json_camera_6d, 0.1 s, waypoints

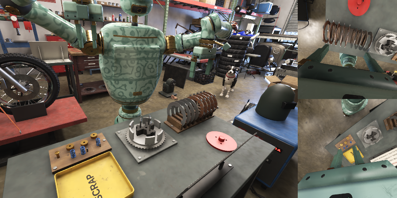R -211 -190 516, -7 90 44, 97 -4 23, 32. L 245 -122 711, -6 90 43, -81 21 -55, 110. Base. Camera 1304, 6 -90 -43
{"right": {"position": [-0.211, -0.190, 0.516], "rotation": [-0.227, -0.438, 0.870, 0.972, -0.042, 0.232], "gripper": 0.032}, "left": {"position": [0.245, -0.122, 0.711], "rotation": [0.584, 0.385, -0.715, -0.810, 0.211, -0.547], "gripper": 0.110}, "base": [0.000, 0.000, 0.000]}

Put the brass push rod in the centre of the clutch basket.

{"right": {"position": [-0.228, -0.142, 0.510], "rotation": [-0.112, -0.441, 0.891, 0.992, 0.010, 0.129], "gripper": 0.029}, "left": {"position": [0.246, -0.122, 0.711], "rotation": [0.584, 0.385, -0.715, -0.810, 0.211, -0.547], "gripper": 0.110}, "base": [-0.001, 0.001, 0.001]}
